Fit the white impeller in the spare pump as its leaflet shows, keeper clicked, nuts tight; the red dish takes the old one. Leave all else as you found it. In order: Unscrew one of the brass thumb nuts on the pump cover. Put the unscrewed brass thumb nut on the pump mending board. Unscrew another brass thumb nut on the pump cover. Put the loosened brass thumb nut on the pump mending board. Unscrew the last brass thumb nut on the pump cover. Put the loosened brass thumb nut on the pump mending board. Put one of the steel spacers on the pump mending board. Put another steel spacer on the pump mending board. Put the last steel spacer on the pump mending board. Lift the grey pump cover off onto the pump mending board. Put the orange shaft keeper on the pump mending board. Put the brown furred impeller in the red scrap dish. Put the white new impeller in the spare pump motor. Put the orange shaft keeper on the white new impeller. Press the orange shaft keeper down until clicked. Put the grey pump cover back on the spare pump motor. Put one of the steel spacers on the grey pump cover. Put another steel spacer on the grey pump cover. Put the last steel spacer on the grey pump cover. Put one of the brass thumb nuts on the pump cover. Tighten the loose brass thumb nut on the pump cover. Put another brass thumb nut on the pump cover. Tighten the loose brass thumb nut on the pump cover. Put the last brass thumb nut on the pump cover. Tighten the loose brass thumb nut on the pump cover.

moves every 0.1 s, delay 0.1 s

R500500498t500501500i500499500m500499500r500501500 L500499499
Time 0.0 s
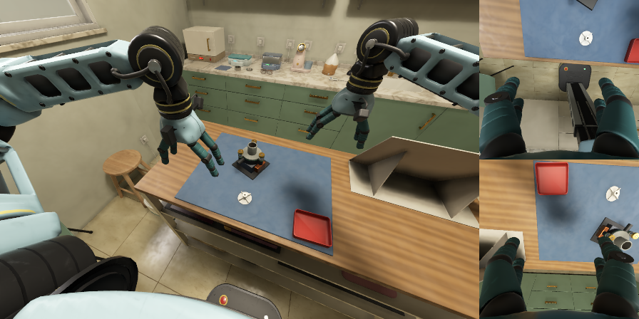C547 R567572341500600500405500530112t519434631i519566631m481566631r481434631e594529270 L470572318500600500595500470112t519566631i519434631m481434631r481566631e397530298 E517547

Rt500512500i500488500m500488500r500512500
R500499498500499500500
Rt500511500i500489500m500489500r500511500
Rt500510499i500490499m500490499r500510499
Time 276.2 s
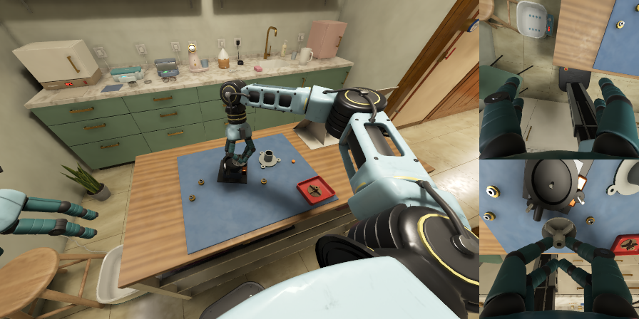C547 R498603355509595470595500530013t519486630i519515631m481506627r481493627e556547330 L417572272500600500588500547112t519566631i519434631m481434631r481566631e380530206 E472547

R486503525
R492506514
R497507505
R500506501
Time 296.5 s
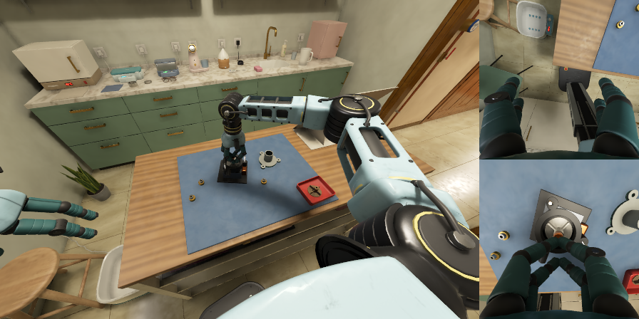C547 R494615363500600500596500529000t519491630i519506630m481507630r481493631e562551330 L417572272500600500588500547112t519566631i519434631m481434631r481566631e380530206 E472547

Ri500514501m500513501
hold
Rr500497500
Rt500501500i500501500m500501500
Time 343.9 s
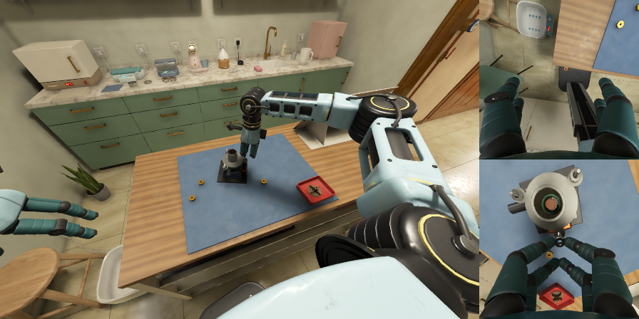C547 R510613365500600500531500595011t519487631i519515630m481506630r481494630e575549325 L417572272500600500588500547112t519566631i519434631m481434631r481566631e380530206 E472547

R501509498
R500509499
R500511499
R500512499
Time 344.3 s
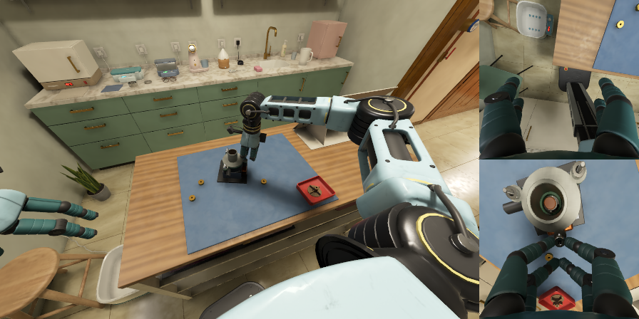C547 R510617365499600500531500595011t519487631i519515630m481506630r481494630e575550326 L417572272500600500588500547112t519566631i519434631m481434631r481566631e380530206 E472547

R501511499
R501508499
hold
R500501499
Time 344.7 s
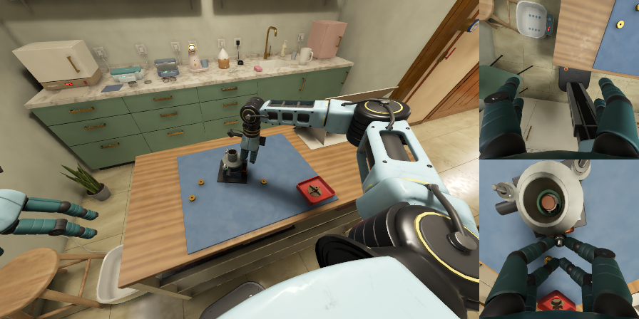C547 R510620365499600500531500595011t519487631i519515630m481506630r481494630e575551326 L417572272500600500588500547112t519566631i519434631m481434631r481566631e380530206 E472547

R500500499
hold
hold
R500499499500499500500t500502499i500497499m500496498r500504498
Rt500501500i500501500m500501500r500501500
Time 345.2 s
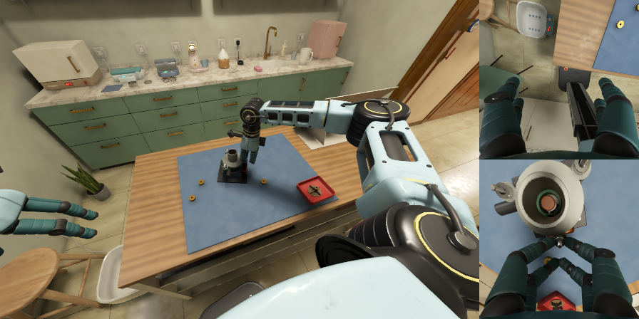C547 R510620365499600500531500595011t519487631i519515630m481506630r481494630e575551326 L417572272500600500588500547112t519566631i519434631m481434631r481566631e380530206 E472547

Rt500498500i500502500m500502500r500498500
R501499499t500496500i500504500m500504500r500496500
R501494499t500489500i500511500m500514500r500485500
R501488499500501500500m500515500r500485500
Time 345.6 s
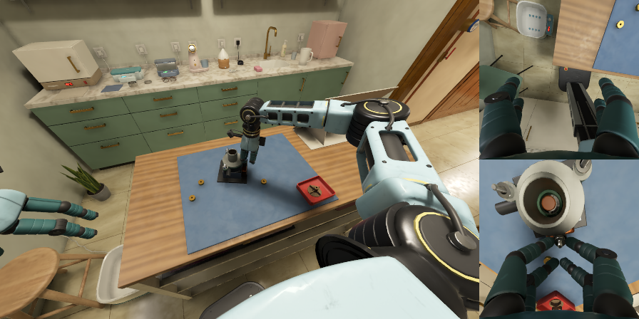C547 R510620365500600500530500595020t519483631i519519630m481511631r481489631e575551326 L417572272500600500588500547112t519566631i519434631m481434631r481566631e380530206 E472547

R501479499i500505500
R502473498500500500500t500498500i500500501r500493500
R509478494500494499500m500503500
R517487489500488499500
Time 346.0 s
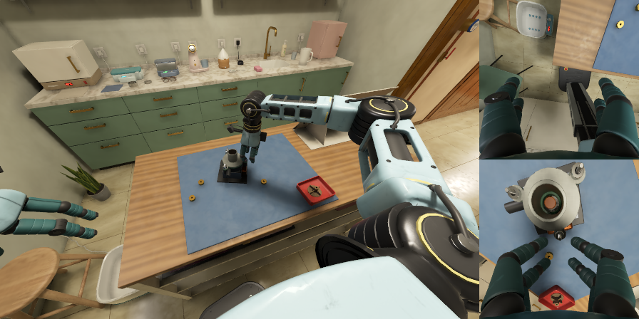C547 R511613364500600501529500596032t519476631i519524631m481523631r481477631e577549325 L417572272500600500588500547112t519566631i519434631m481434631r481566631e380530206 E472547

R527501483500480499500
R534512479500473500500
R538523477499469499500
R538531477499470499500
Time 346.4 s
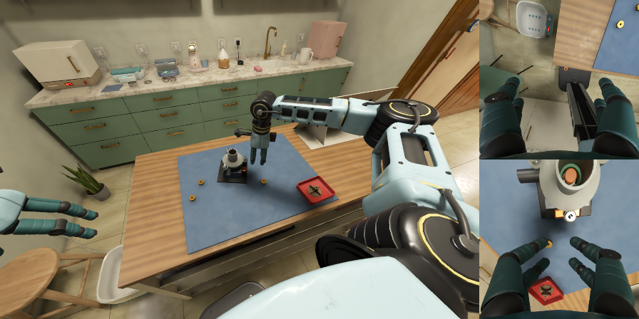C547 R520615358500600501502499600031t519477631i519524631m481523631r481477631e586550320 L417572272500600500588500547112t519566631i519434631m481434631r481566631e380530206 E472547

R531536480499476499500
R523537484499484500500
R514531489500491500500
R508524493
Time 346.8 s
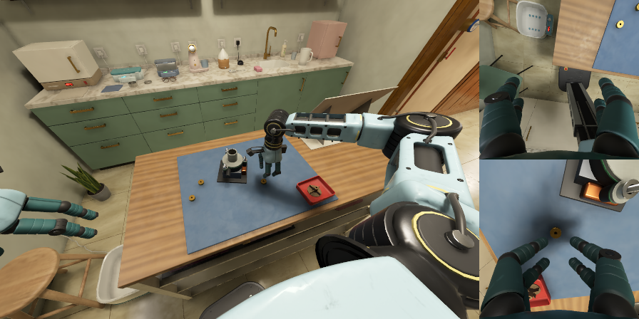C547 R529627353500600500480500598031t519477631i519524631m481523631r481477631e593554315 L416572272500600500588500547112t519566631i519434631m481434631r481566631e379530206 E472547

R504515497
R502508499
R501504499
R501502499
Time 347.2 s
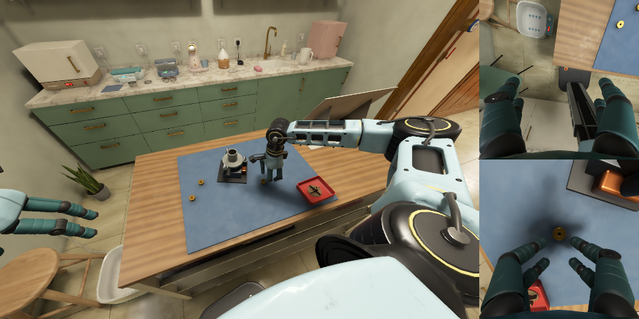C547 R530631352500600500478500598031t519477631i519524631m481523631r481477631e593555315 L417572272500600500588500547112t519566631i519434631m481434631r481566631e379530206 E472547

hold
hold
hold
R500505499
R500511499
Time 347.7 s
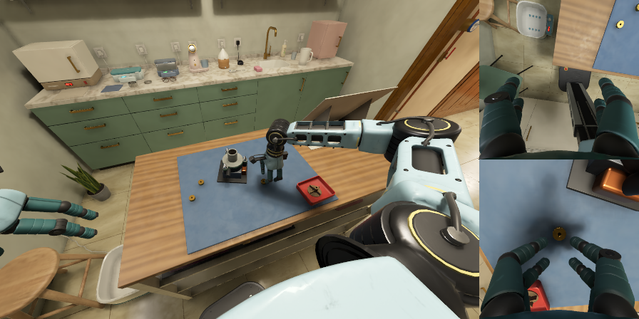C547 R530632352500600500479500598031t519477631i519524631m481523631r481477631e593555315 L416572272500600500588500547112t519566631i519434631m481434631r481566631e379530206 E472547

R499518499e494501505
R499521499499500500500
R499518499
R501513499
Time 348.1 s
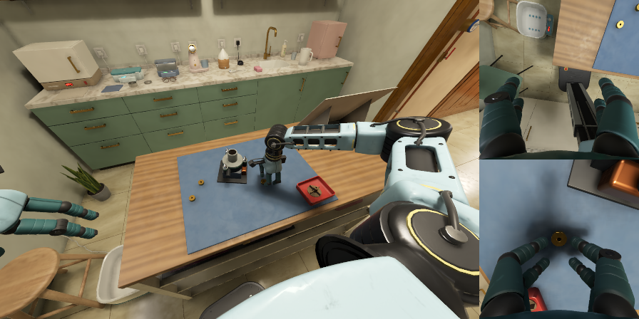C547 R530639352500600499479501598031t519477631i519524631m481523631r481477631e591556316 L416572272500600500588500547112t519566631i519434631m481434631r481566631e379530206 E472547

hold
hold
hold
hold
Rt500504500i500494499m500496500r500504500
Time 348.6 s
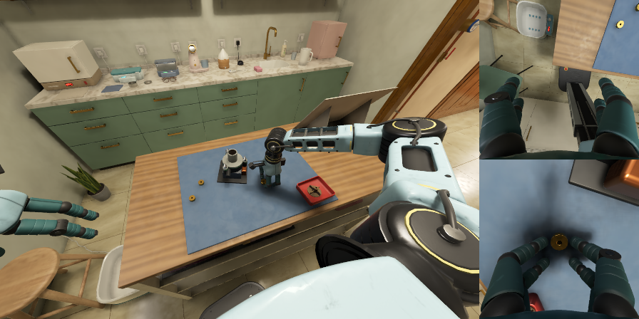C547 R530640352500600499479501598031t519477631i519524631m481523631r481477631e591557316 L416572272500600500588500547112t519566631i519434631m481434631r481566631e379530206 E472547

R500500499501499500500
Rt500504500r500504500
Rt500504500i500495500m500496500r500504500
Rt500504500m500496500r500504500
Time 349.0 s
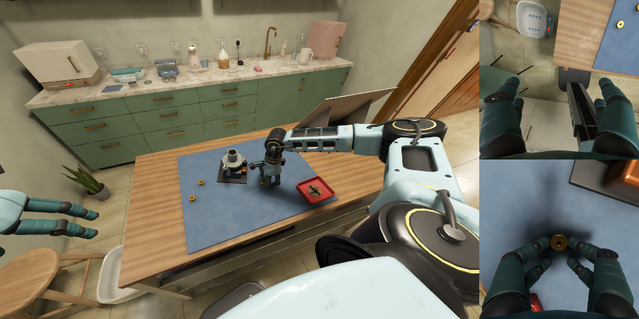C547 R530641352500600500478500598022t519481631i519519631m481519631r481481631e591557316 L417572272500600500588500547112t519566631i519434631m481434631r481566631e379530206 E472547

Rt500502500i500501500m500496500r500504500
Rt500501500i500499500m500499500r500501500
R501498499t500505498i500491497m500494498r500506498
R501494499t500509496i500483494m500488495r500512495
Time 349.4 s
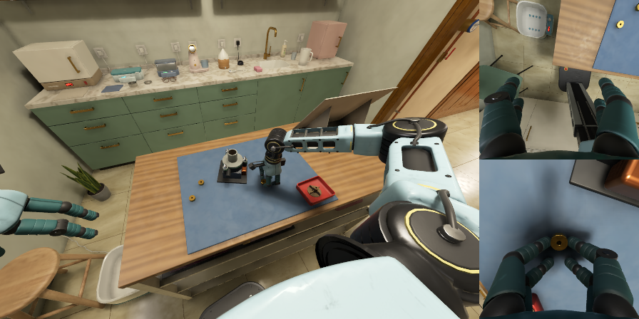C547 R530640352500600500478500597020t519482631i519518631m481516630r481484630e591557316 L416572272500600500588500547112t519566631i519434631m481434631r481566631e379530206 E472547

R500488499500501500500t500513495i500479491m500483493r500517493
R498477500
R496466502500498500500i500479491
R490454507500493500500i500480492
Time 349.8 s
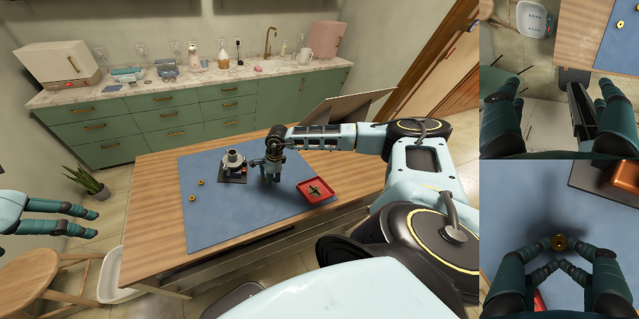C547 R530634353500600500478500598018t519483630i519517631m481506627r481494627e592555315 L417572272500600500588500547112t519566631i519434631m481434631r481566631e379530206 E472547

R484446513499487500500
R476444519499479500500
R470446524500474500500e472484519
R465452526500470500500e464482522
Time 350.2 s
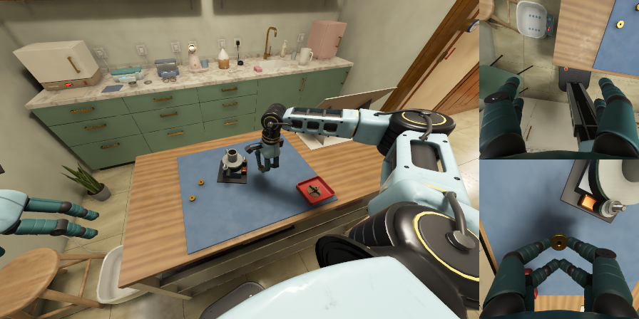C547 R523617359500600500459500591018t519483630i519517631m481506627r481494627e588551319 L416572272500600500588500547112t519566631i519434631m481434631r481566631e379530206 E472547

R464458526500470500500
R467468523500474500500
R472478519501479500500
R480489514501486500500
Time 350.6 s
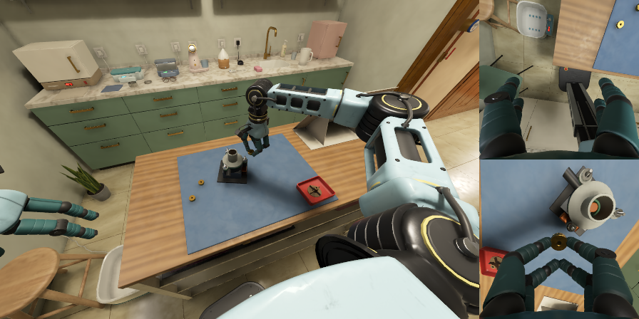C547 R512605367500600499433501574018t519483630i519517631m481506627r481494627e576546325 L417572272500600500588500547112t519566631i519434631m481434631r481566631e380530206 E472547

R487497510501492500500
R493502506
R498503502
R500502500
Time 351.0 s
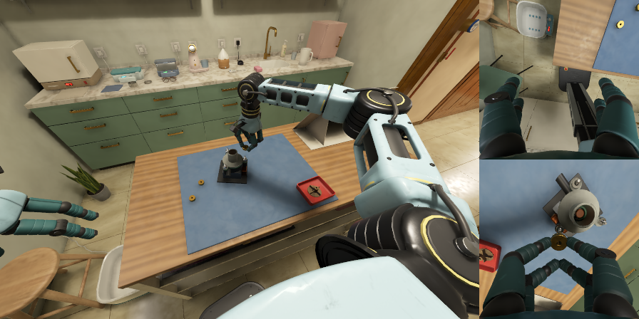C547 R508605370500600499428501569018t519483630i519517631m481506627r481494627e571546327 L417572272500600500588500547112t519566631i519434631m481434631r481566631e380530206 E472547

R501501499
hold
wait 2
R500504499
R500508499
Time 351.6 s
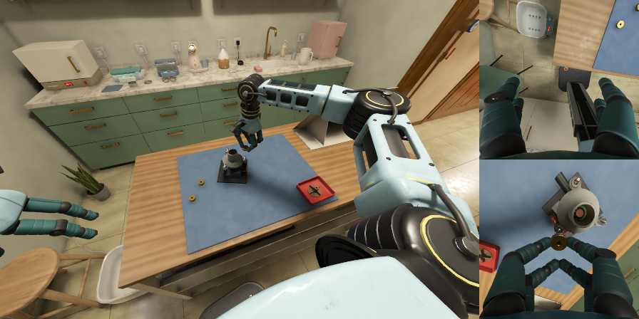C547 R508605370500600500428500569018t519483630i519517631m481506627r481494627e572547327 L417572272500600500588500547112t519566631i519434631m481434631r481566631e380530206 E472547

R500514499
R500517499
R501518498
R501516498
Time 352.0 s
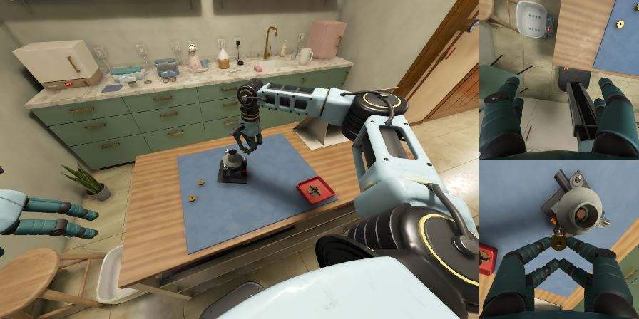C547 R508610370500600500428501569018t519483630i519517631m481506627r481494627e571548327 L417572272500600500588500547112t519566631i519434631m481434631r481566631e380530206 E472547

R501512498
R500508499
R500506499
R500506499
